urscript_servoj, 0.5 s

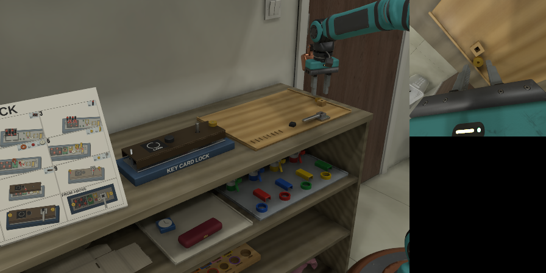R joints 37 6 103 0 72 4, 573 -381 52, -1 0 -100, 64 76 0, 37. Base. Camera 32 1051 592, 54 -72 -43, -81 -59 -4
servoj([0.6392, 0.0969, 1.7930, -0.0006, 1.2555, 0.0620])
rq_move(169)
set_base([0.000, 0.000, 0.0000])

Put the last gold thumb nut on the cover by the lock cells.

servoj([0.6375, 0.0977, 1.8019, -0.0014, 1.2454, 0.0654])
set_base([0.000, 0.000, 0.0001])
